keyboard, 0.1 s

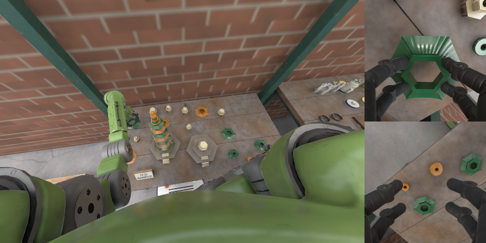R 477 639 143, 0 100 0, -89 0 46, 57, tips 18 -37 146, 18 36 147, -18 36 146, -18 -36 147. L -361 757 421, 0 100 1, -54 1 -84, 42, tips 19 29 146, 18 -29 146, -18 -30 146, -18 30 146. Base. Camera 833, 0 87 49, 100 0 0

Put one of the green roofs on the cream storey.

L> a8 r13 s23 q1 x15
